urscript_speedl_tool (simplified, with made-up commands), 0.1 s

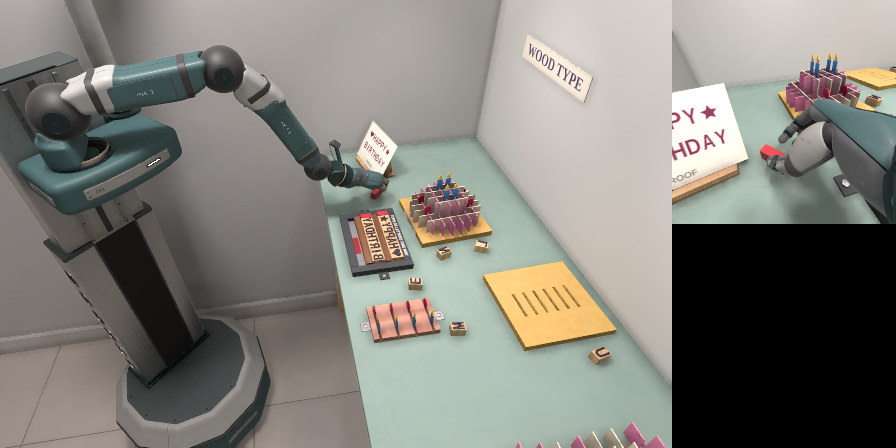R 85 780 1070, 30 72 63, 91 -3 -41, 14, tips 15 26 125, 15 67 125, 6 43 74. Base. Camera 824, -4 66 75, 100 5 0

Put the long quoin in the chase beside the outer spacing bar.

speedl(in_tool([-0.043, 0.001, 0.046, 0.00, 0.00, 0.00]), a=5)
rq_move(231)
set_thumb([0.002, 0.051, 0.000])
set_index([0.003, -0.047, -0.001])
set_middle([0.000, 0.000, 0.000])
set_base([0.000, 0.000, 0.00])
